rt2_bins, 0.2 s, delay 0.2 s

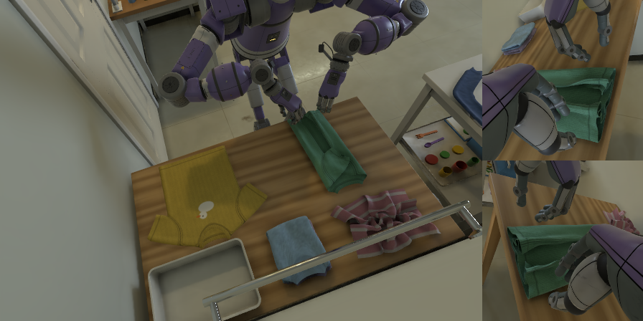R 380 -69 68, 0 0 -100, 70 71 0, 24, tips 15 27 124, 21 66 126, 4 66 126, -12 67 122. L 380 69 68, 0 0 -100, -71 71 0, 24, tips 15 -27 124, 21 -66 125, 4 -67 125, -12 -67 122. Base. Camera 966 -359 872, -50 6 -86, 31 94 -11

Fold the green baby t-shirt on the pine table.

0 126 131 119 128 126 126 192 128 128 128 128 128 128 128 128 128 128 128 128 125 125 119 128 128 128 192 128 128 128 128 128 128 128 128 128 128 128 128 128 128 128
